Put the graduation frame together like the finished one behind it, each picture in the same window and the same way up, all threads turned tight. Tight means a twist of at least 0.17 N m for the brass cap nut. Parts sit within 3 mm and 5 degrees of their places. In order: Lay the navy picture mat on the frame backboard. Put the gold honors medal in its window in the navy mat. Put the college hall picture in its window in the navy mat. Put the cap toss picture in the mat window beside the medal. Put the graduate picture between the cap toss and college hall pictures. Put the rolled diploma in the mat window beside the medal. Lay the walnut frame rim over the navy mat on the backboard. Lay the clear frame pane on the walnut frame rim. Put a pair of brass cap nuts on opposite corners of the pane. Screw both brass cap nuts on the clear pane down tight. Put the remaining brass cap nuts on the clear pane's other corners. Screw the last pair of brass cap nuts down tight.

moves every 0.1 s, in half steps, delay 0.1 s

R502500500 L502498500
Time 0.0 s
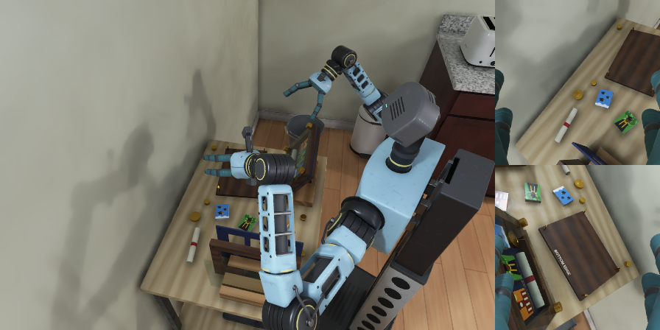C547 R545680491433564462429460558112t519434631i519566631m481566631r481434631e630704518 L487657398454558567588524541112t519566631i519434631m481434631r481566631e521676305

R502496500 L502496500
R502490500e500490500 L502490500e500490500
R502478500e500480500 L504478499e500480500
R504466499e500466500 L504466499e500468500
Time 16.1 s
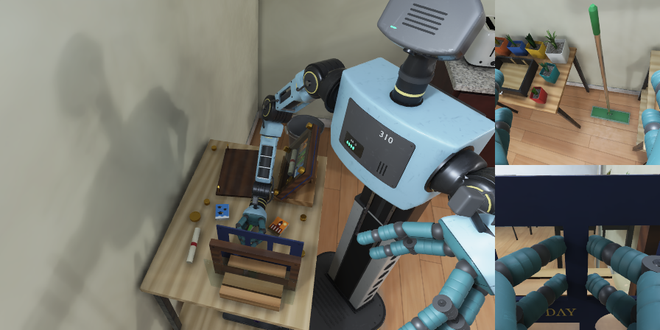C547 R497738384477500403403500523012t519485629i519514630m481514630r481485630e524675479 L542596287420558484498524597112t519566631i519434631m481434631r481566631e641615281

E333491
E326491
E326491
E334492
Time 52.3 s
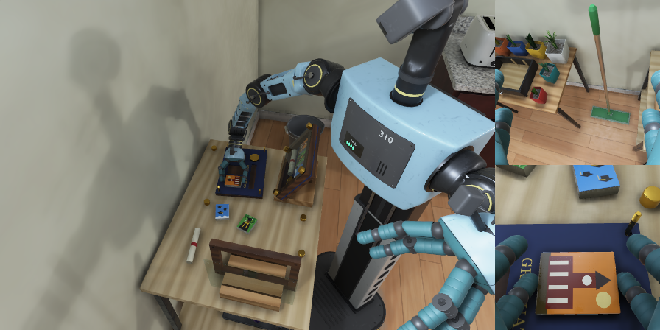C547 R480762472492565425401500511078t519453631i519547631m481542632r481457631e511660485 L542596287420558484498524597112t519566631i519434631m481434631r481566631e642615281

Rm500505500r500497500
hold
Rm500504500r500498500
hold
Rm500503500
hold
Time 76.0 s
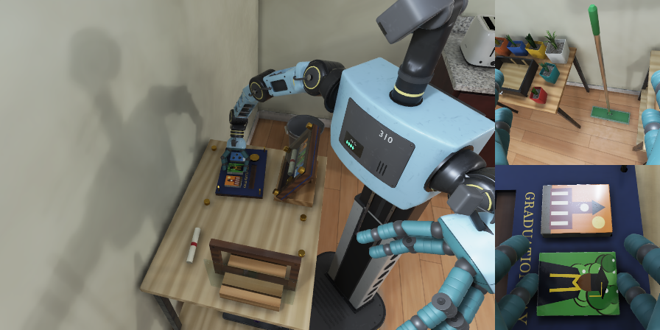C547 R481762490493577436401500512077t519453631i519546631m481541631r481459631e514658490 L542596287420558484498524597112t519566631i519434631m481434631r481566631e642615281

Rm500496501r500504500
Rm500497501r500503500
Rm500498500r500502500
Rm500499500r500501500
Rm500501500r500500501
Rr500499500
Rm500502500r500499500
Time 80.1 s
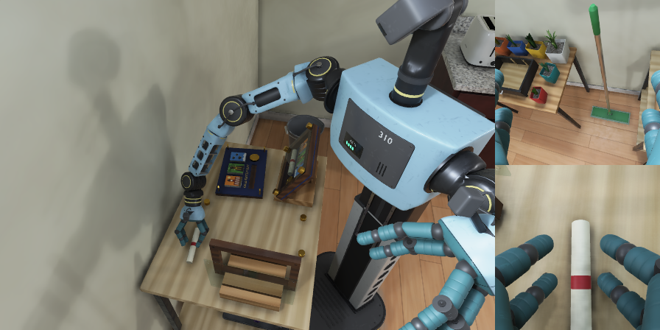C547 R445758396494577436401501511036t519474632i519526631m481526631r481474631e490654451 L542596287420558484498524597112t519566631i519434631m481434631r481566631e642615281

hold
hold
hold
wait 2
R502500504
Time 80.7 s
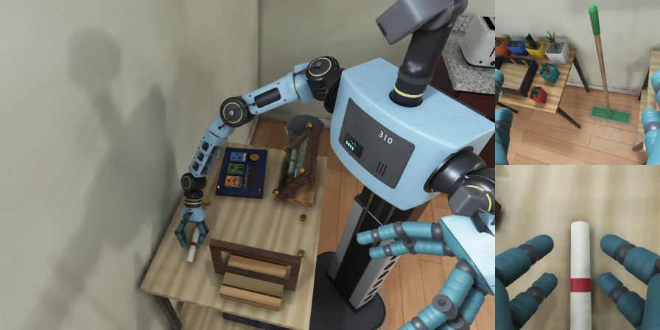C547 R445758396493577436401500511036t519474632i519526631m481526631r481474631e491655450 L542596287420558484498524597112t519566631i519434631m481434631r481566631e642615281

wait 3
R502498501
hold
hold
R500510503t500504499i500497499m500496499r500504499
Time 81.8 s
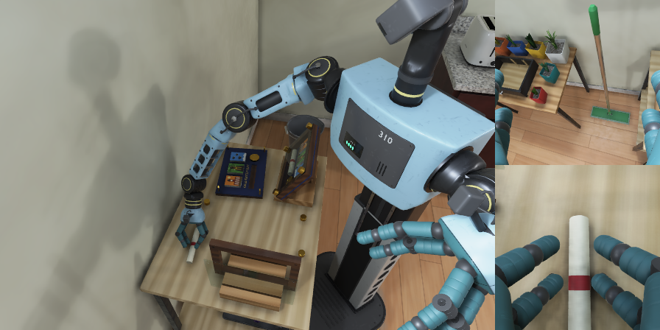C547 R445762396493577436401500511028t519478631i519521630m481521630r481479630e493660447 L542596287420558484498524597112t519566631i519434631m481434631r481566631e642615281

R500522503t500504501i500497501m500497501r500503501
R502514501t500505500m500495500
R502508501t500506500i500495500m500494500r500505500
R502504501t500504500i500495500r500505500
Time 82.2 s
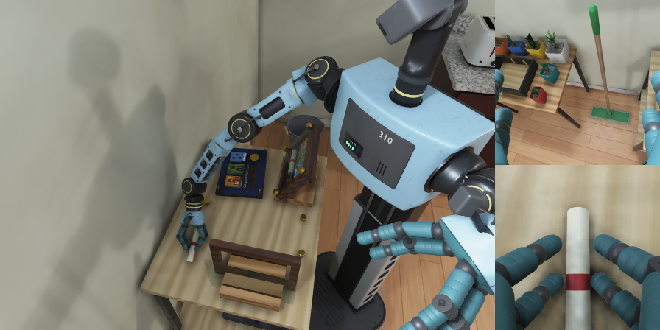C547 R445765396493577436401500511023t519481631i519520631m481519631r481480631e496664444 L542596287420558484498524597112t519566631i519434631m481434631r481566631e642615281

Rt500504499i500495499m500495499r500505499
Rt500506497i500491497m500490496r500510496
Rt500501500i500499500m500498500r500503500
Rt500499501
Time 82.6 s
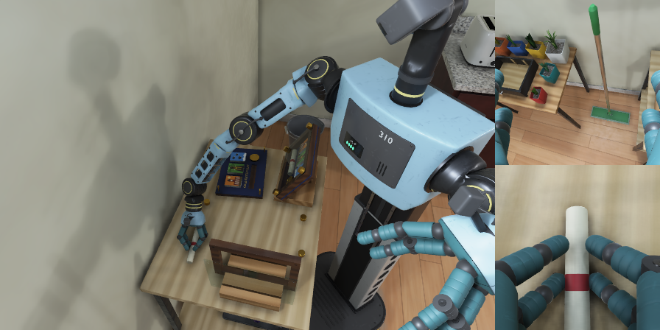C547 R445766396493577436401500511009t519487630i519513630m481516631r481483631e497666443 L542596287420558484498524597112t519566631i519434631m481434631r481566631e642615281

Rm500498500r500503500
hold
Rm500497499r500504499
R502496501m500496499r500505499
R502482501
R503466505r500505499
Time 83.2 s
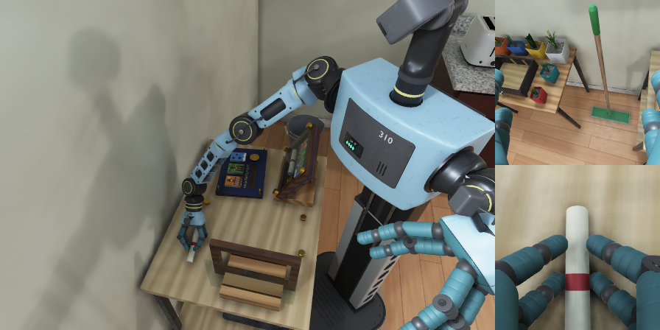C547 R445766396493577436401500511014t519485631i519515631m481517632r481483632e497665443 L542596287420558484498524597112t519566631i519434631m481434631r481566631e642615281

R515448526m500495498
R534438550r500506498
R557436584e475402620
R578442610m500494498e497408631
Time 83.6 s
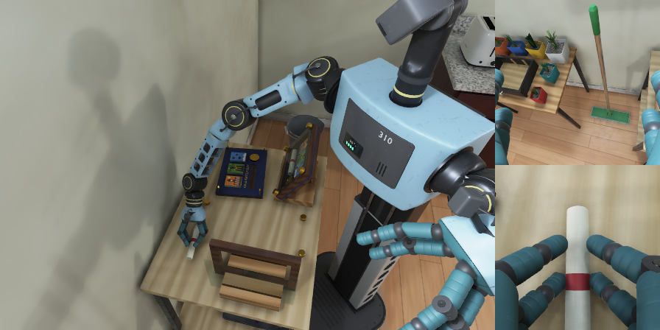C547 R447759400492577437401500511014t519485631i519515631m481517631r481483632e490651457 L542596287420558484498524597112t519566631i519434631m481434631r481566631e642615281

R592454630r500506498
R597466639
R599474643m500493498r500507498
R601480645
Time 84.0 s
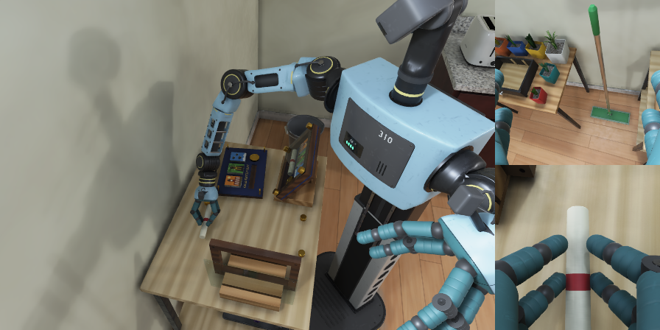C547 R458752417492577437401499512014t519485631i519515631m481517631r481483632e492643473 L542596287420558484498524597112t519566631i519434631m481434631r481566631e641615281

R599486646m500492498r500507497
R599492646
R601498647
R599504646m500492497r500508497
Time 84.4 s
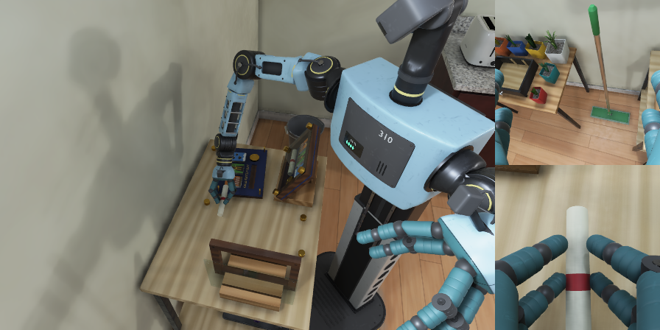C547 R475750442493577436401500511014t519485631i519515631m481517632r481483631e505636493 L542596287420558484498524597112t519566631i519434631m481434631r481566631e642615281

R599510646m500491497
R596516644
R588524634e531512519
R580530619m500491497r500509497e516528506
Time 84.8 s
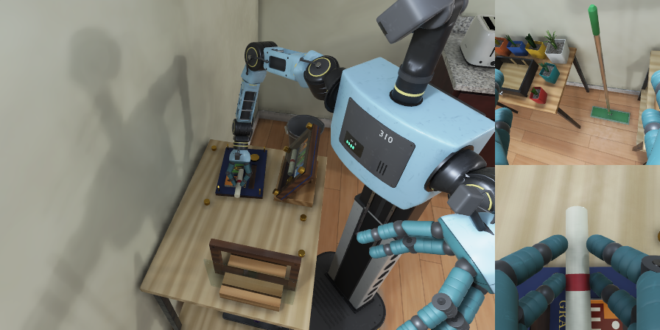C547 R490751464493577436401500511014t519485631i519515631m481517632r481483631e512635499 L542596287420558484498524597112t519566631i519434631m481434631r481566631e642615281

R561530593e510530498
R541524563m500490496
R524516533
R513508516r500510497
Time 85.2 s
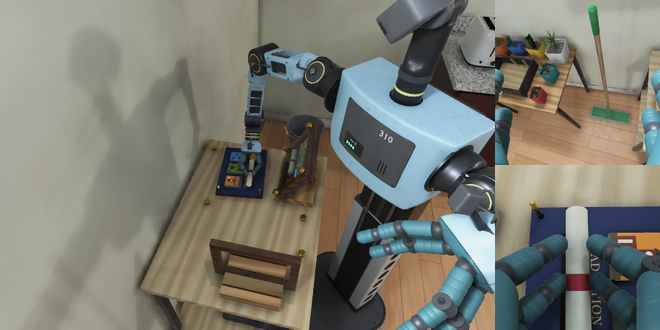C547 R499756479493576436401500511014t519485631i519515631m481517631r481483631e513640498 L542596287420558484498524597112t519566631i519434631m481434631r481566631e642615281

hold
Rm500490496
hold
Rm500489497r500511497
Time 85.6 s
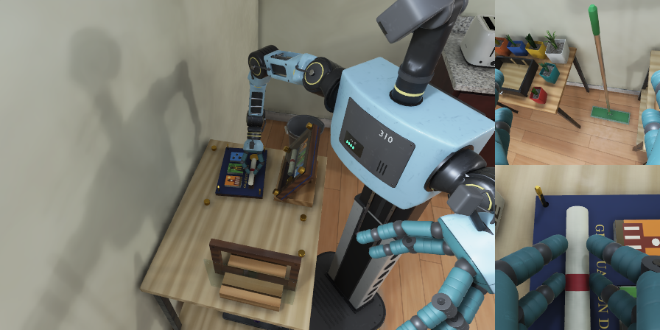C547 R500756480493577436401500511014t519485631i519515631m481516631r481483631e513640498 L542596287420558484498524597112t519566631i519434631m481434631r481566631e641615281

R501500498
R501504498503500500500
R501508498m500489496r500512496
R503512500506500500500
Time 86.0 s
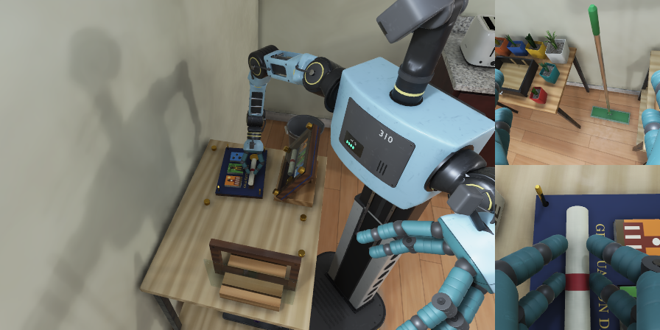C547 R500757480493577437401500511014t519485631i519515631m481516632r481483632e513640498 L542596287420558484498524597112t519566631i519434631m481434631r481566631e642615281

R503518500506500500500
R503518500m500488496
R501518498
R500514500r500513495
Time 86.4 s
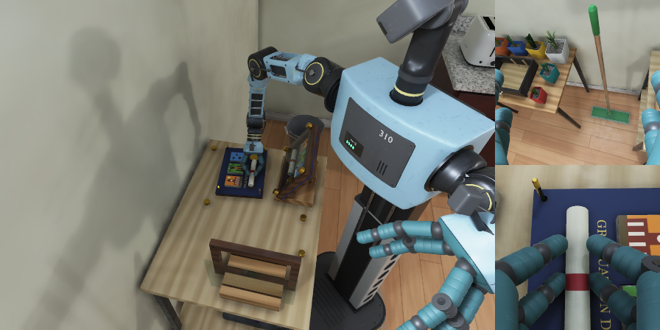C547 R500759480494578438401500511014t519485631i519515631m481516632r481483632e512642497 L542596287420558484498524597112t519566631i519434631m481434631r481566631e642615281

R501510498m500488495
R503506497
R503504497r500513495
Rm500487495
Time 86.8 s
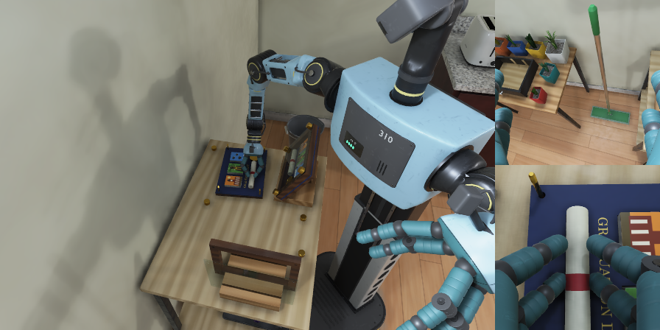C547 R500761479494579439401500511014t519485631i519515631m481516631r481484632e512644496 L542596287420558484498524597112t519566631i519434631m481434631r481566631e642615281

R501502498497498500500
R502502501496498502500
R502502501494500500500r500514494
R502502501
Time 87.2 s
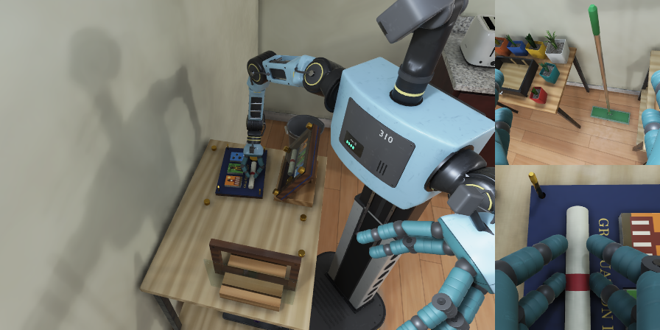C547 R500762479494578438401500510014t519485631i519515631m481516631r481484631e512645496 L542596287420558484498524597112t519566631i519434631m481434631r481566631e642615281

R500502503t500494500i500506500m500492496r500508495
R502500504499500502500t500492500i500508500m500495496r500505496
Rm500496496r500504496
Rm500497497r500503497
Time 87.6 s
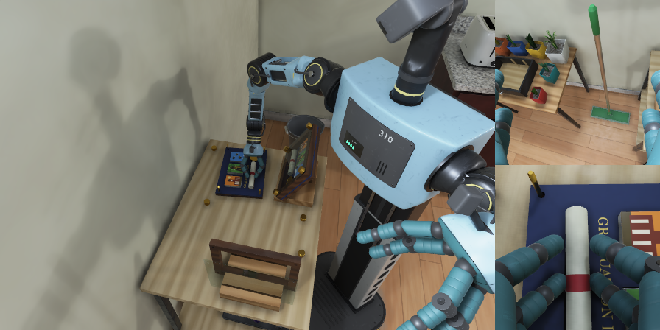C547 R500762480493577436401500511025t519479631i519520631m481517630r481483630e512646495 L542596287420558484498524597112t519566631i519434631m481434631r481566631e642615281

Rm500498498r500502498
Rm500499499r500501499
Rm500500499r500499500
Rm500501500r500499501
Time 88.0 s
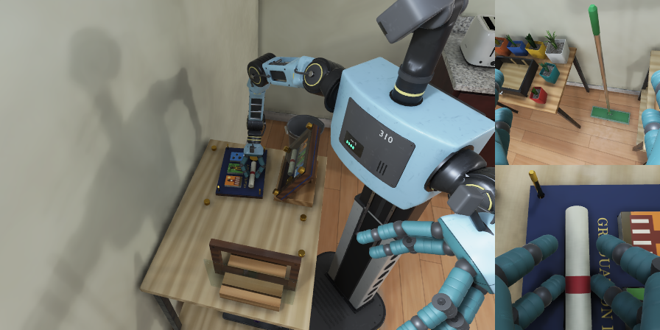C547 R500762480493577436401500510029t519477631i519523631m481518629r481482629e512646495 L542596287420558484498524597112t519566631i519434631m481434631r481566631e642615281

Rm500502501r500498501
Rm500502502r500497502
Rm500504502r500496502
hold
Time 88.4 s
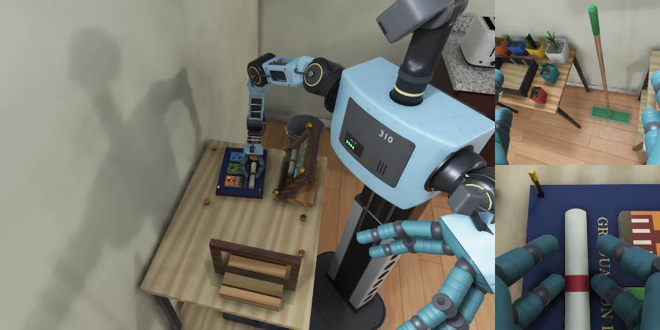C547 R500762480493577436401500510030t519477631i519523631m481520630r481480630e512646495 L542596287420558484498524597112t519566631i519434631m481434631r481566631e642615281

hold
hold
R501500498
hold
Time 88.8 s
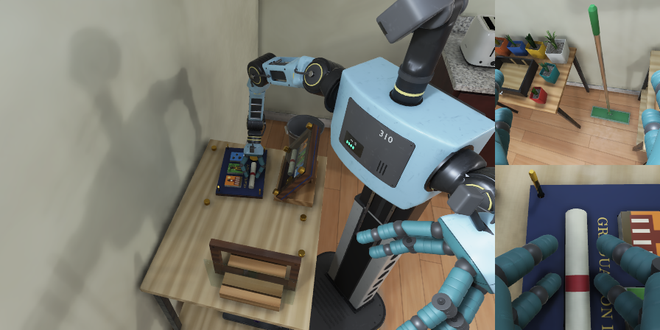C547 R500762480493577436401500510030t519477631i519523631m481523631r481477631e512646495 L542596287420558484498524597112t519566631i519434631m481434631r481566631e642615281

hold
R501482498
R503462500t500494500i500506500m500506500r500494500
R513436500500504494500t500490500i500510500m500511500r500489500
R521416494497508487500
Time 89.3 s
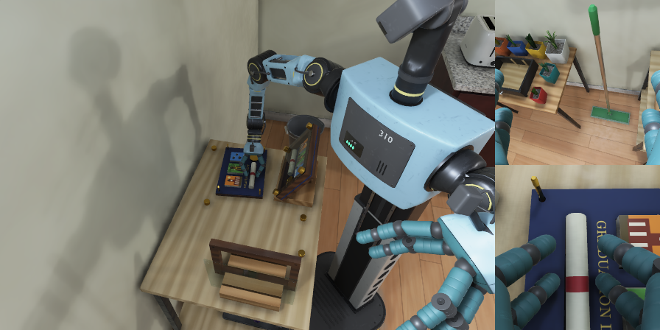C547 R500759479493577436401500511036t519474631i519526631m481525631r481475631e512644496 L542596287420558484498524597112t519566631i519434631m481434631r481566631e642615281

R531406463493516474500m500506500r500494500
R535404427491524461500
R533414392487530453500
R527426374486532449500
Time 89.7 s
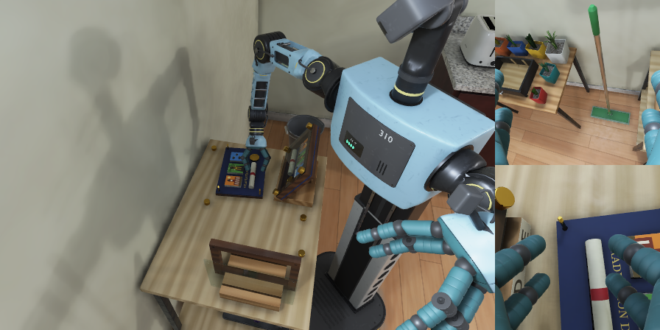C547 R505744471499576435404517522049t519467631i519532631m481533631r481467631e519627504 L542596287420558484498524597112t519566631i519434631m481434631r481566631e642615281

R522438362483534446500
R519448354478534445500
R515454345474536444500
R512460343471538444500
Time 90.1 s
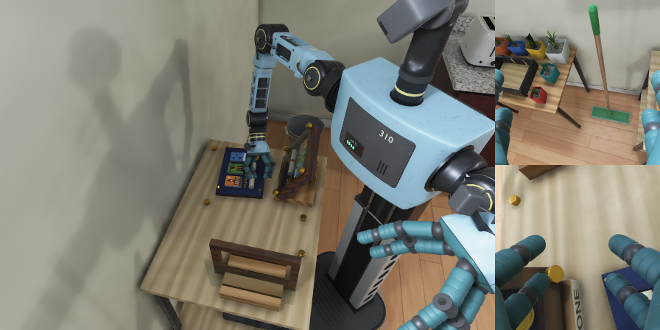C547 R508735449507568427418546535049t519467631i519532631m481533631r481467631e517623503 L542596287420558484498524597112t519566631i519434631m481434631r481566631e642615281

R509464343467540443500
R508468345464542444500
R505472348460544442500
R501476349455544444500e500592482
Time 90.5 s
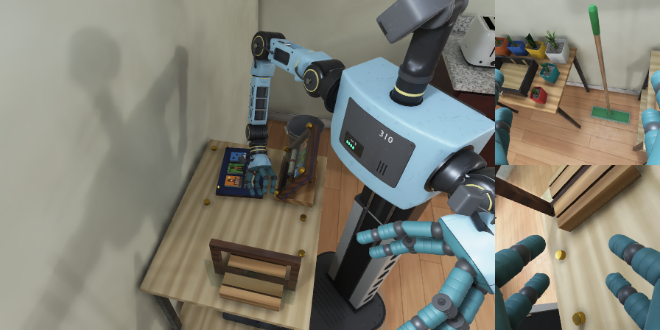C547 R509730428508554416441570540049t519467631i519532631m481533631r481467631e516629502 L542596287420558484498524597112t519566631i519434631m481434631r481566631e642615281

R499478352451544446500e505604475
R498482360449546449500
R496484368445546454500
R494488377444546458500
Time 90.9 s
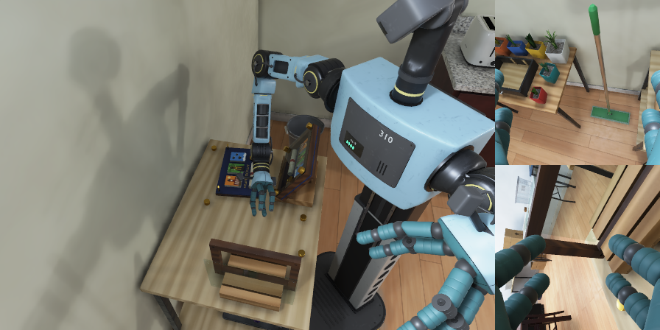C547 R509726405500530405473592529049t519467631i519532631m481533631r481467631e516643499 L542596287420558484498524597112t519566631i519434631m481434631r481566631e642615281

R492492394449540465500
R494494414458534472500
R496496439470526480500
R499498460479518488500
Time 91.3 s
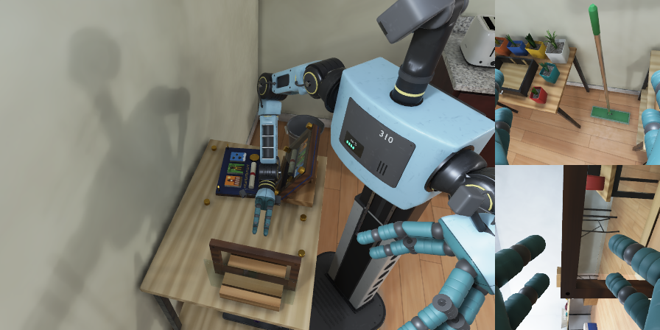C547 R507724387482504402496600505049t519467631i519532631m481533631r481467631e521663490 L542596287420558484498524597112t519566631i519434631m481434631r481566631e642615281

hold
R499500492
R500500497498502499500
hold
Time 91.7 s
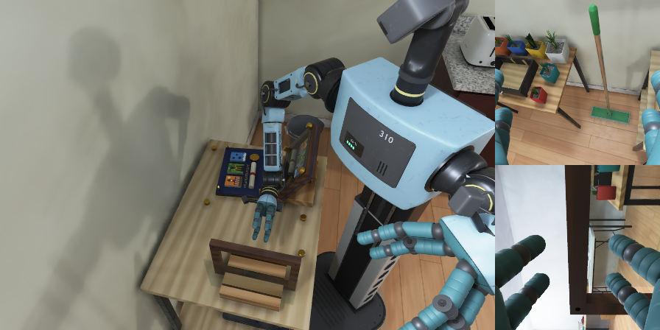C547 R507724385477500403499600500049t519467631i519532631m481533631r481467631e522667488 L542596287420558484498524597112t519566631i519434631m481434631r481566631e642615281

hold
hold
R497500485t500501500i500499500m500499500r500502500
R494500466500502500500t500510498i500485497m500485497r500515497
R490500447t500505500i500496500m500495500r500505500
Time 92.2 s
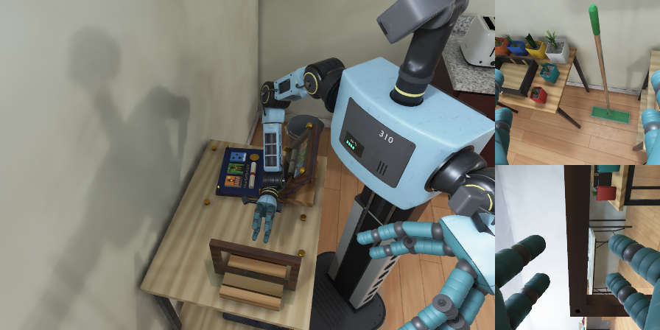C547 R506724383477500403499600500043t519470631i519529630m481530631r481471631e522668487 L542596287420558484498524597112t519566631i519434631m481434631r481566631e642615281

R487500437t500511498i500485497m500485497r500516496
R487500437503502500500t500498501i500503501m500503501r500497501
R488500446
R491498458
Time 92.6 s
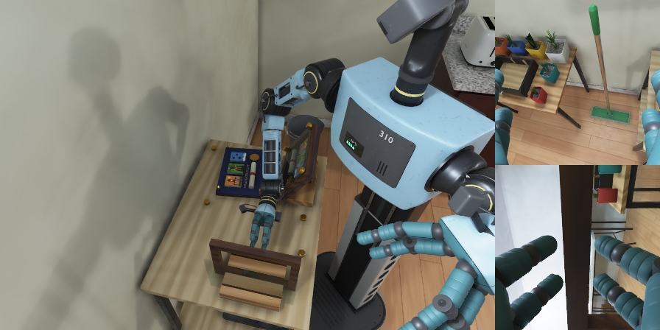C547 R504724373476500403500600501035t519474631i519524630m481525630r481476630e522672482 L542596287420558484498524597112t519566631i519434631m481434631r481566631e642615281

R494498469
R497498482
hold
hold
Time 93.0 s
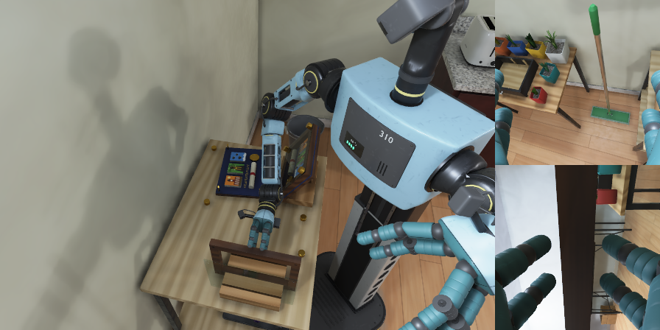C547 R503724369476501403500600501039t519472631i519527631m481528631r481473631e522674480 L542596287420558484498524597112t519566631i519434631m481434631r481566631e642615281

Rt500506500i500495500m500495500r500506500
Rt500512500i500489500m500489500r500512500
Rt500511500i500489500m500489500
Rt500508497i500488497m500488497r500513496
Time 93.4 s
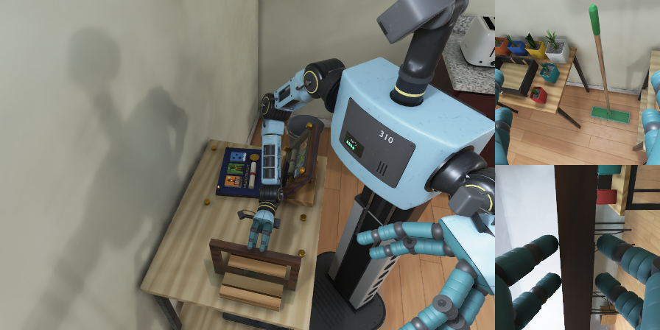C547 R503724369476501403500600501023t519481632i519520631m481520631r481480632e522674480 L542596287420558484498524597112t519566631i519434631m481434631r481566631e641615281

Rt500519491i500472486m500472486r500529485
Rt500529483i500459472m500459472r500542470
Rt500530483i500457470m500458470r500544468
Rm500458470
Ri500458470
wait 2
R502484501
R502464501
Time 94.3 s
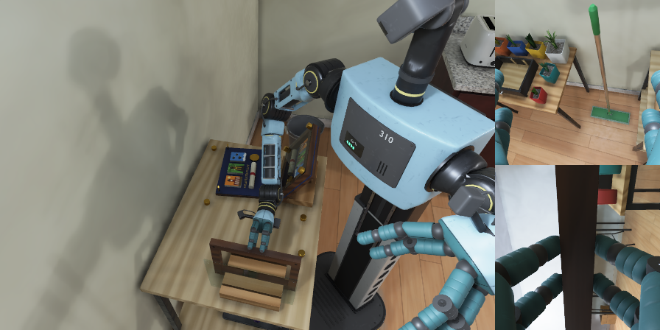C547 R503724369476501403500600501019t519483630i519518630m481518630r481483630e522674480 L542596287420558484498524597112t519566631i519434631m481434631r481566631e641615281

R502442501
R499430504500502500500
R487430518504508498500
R473440538512516495500
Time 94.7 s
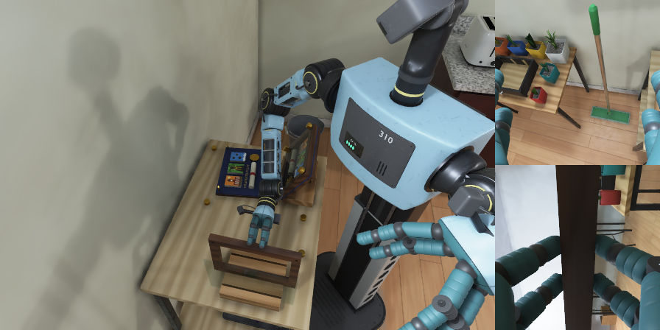C547 R503716369475502403500600502019t519483630i519518630m481518630r481483630e522671483 L542596287420558484498524597112t519566631i519434631m481434631r481566631e642615281

R449458567523528491500
R431476591534536487500
R421488609541544482500
R422494617545546478500
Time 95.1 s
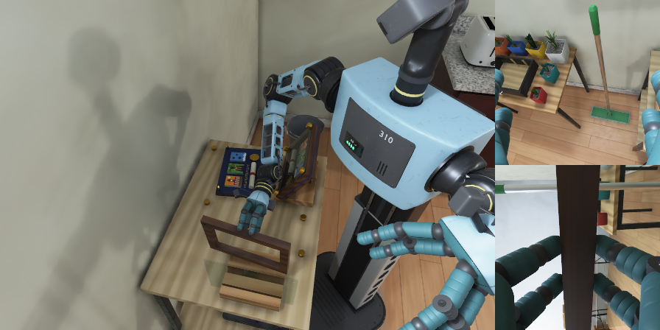C547 R494711379462516409506599515019t519483630i519518630m481518630r481483630e525664493 L542596287420558484498524597112t519566631i519434631m481434631r481566631e641615281

R428500620545548475500
R434506619547548472500
R437512622547550469500
R440518624545552468500
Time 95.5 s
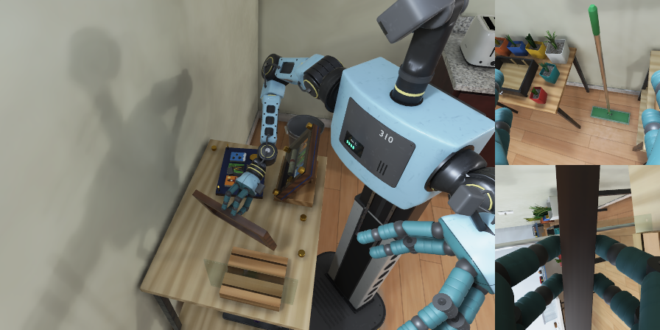C547 R482711397445541427525591533019t519483629i519518630m481518630r481483630e524650501 L542596287420558484498524597112t519566631i519434631m481434631r481566631e641615281

R446520627542552465500t500528485i500457469m500457469
R452522629541554464500
R459524630539554460500
R460528631536554457500
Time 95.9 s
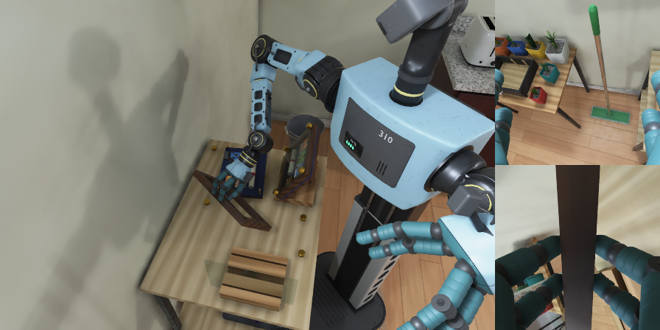C547 R473715419440568459555573541019t519483629i519518630m481518630r481483630e514630501 L542596287420558484498524597112t519566631i519434631m481434631r481566631e641615281

R466532634532554456500
R472538636529554454500
R477542640526554454500
R481548644523554451500
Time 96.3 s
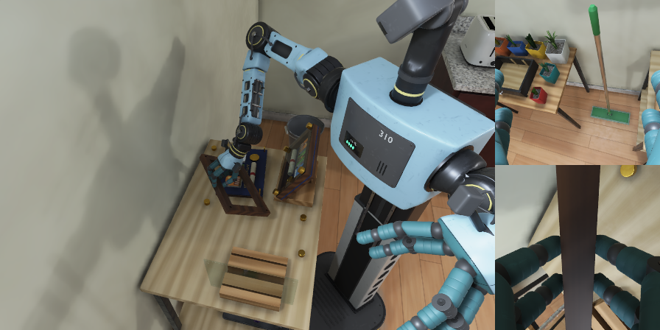C547 R468722440451586486580551532019t519483629i519518630m481518630r481483630e511621500 L542596287420558484498524597112t519566631i519434631m481434631r481566631e641615281

R487554646517554449500
R492560650511552449500
R497568649507550451500
R500574649503546453500
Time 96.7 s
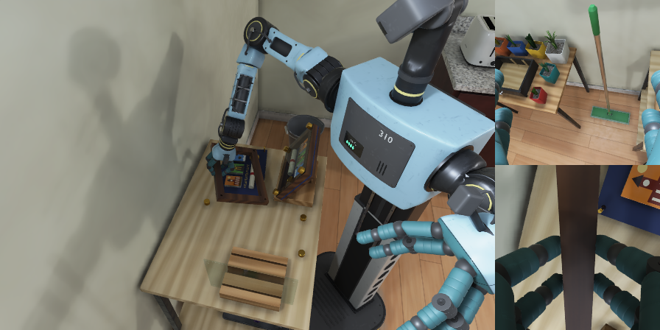C547 R467730459471596501595528514019t519483629i519518630m481518630r481483630e510618498 L542596287420558484498524597112t519566631i519434631m481434631r481566631e641615281

R501580645499538457500
R504582639494532461500
R505578619492522469500
R507570597491514477500
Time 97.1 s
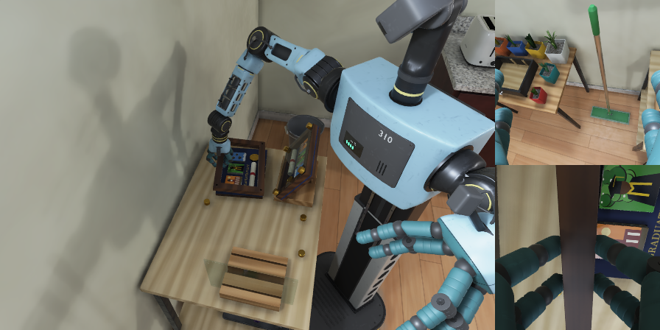C547 R467743482494600504600506494019t519483629i519518630m481518630r481483630e513626500 L542596287420558484498524597112t519566631i519434631m481434631r481566631e641615281

R506552568492506485500
R506534542
R505516522
R504504508500500497500
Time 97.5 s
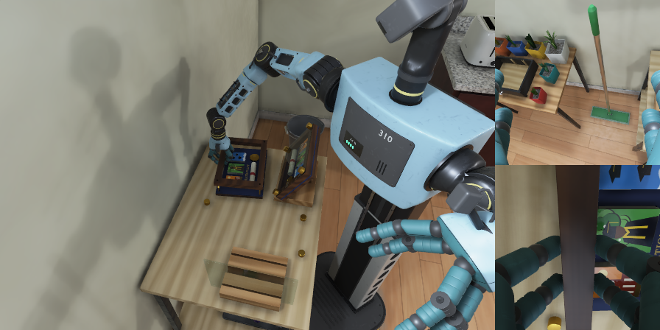C547 R468752493503600500599497490019t519483629i519518630m481518630r481483630e519641502 L542596288420558484498524597112t519566631i519434631m481434631r481566631e641615281

hold
R503498500
hold
hold
